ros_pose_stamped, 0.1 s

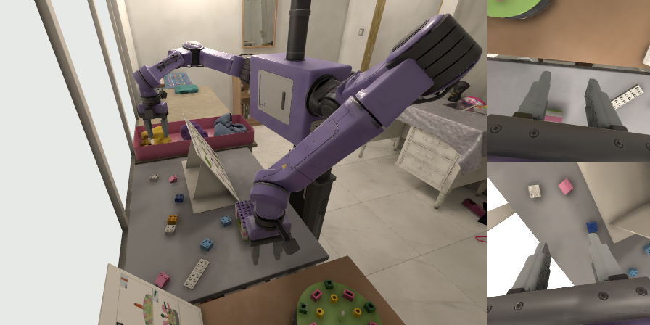R 498 -241 269, 0 1 -100, -87 49 0, 51. L 380 360 153, 0 0 -100, 97 -26 0, 47. Base. Camera 615 673 667, -41 -75 -53, -88 48 0
right_pose: {position: {x: 0.4977, y: -0.2405, z: 0.2689}, orientation: {x: -0.504, y: 0.864, z: 0.004, w: 0.002}}
right_gripper: {position: 0.0514}
left_pose: {position: {x: 0.3798, y: 0.3603, z: 0.1531}, orientation: {x: 0.793, y: 0.610, z: 0.001, w: 0.001}}
left_gripper: {position: 0.0467}
base: {forward: 0.0000, left: 0.0000, turn_left: 0.000}

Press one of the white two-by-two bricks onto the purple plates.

right_pose: {position: {x: 0.5178, y: -0.2845, z: 0.1943}, orientation: {x: -0.489, y: 0.872, z: 0.000, w: -0.001}}
left_pose: {position: {x: 0.3799, y: 0.3607, z: 0.1528}, orientation: {x: 0.793, y: 0.610, z: 0.000, w: 0.001}}
